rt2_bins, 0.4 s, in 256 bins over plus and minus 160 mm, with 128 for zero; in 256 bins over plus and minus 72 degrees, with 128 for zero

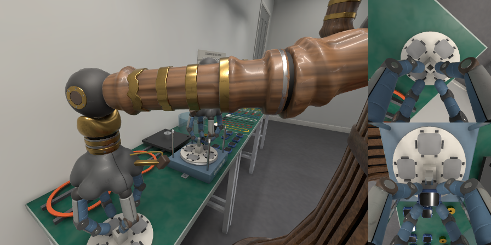R 435 -45 899, 0 0 -100, 71 -70 0, 44, tips 0 -32 178, 31 0 178, 0 31 178, -32 0 178. L 433 393 872, 0 0 -100, -99 14 0, 34, tips 0 27 179, 27 0 179, 0 -27 179, -27 0 179. Camera 155 545 1205, 51 -79 -34, -84 -55 1

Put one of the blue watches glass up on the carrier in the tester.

0 128 128 114 128 128 128 218 128 128 128 128 128 128 128 128 128 128 128 128 128 128 128 128 128 128 210 128 128 128 128 128 128 128 128 128 128 128 128
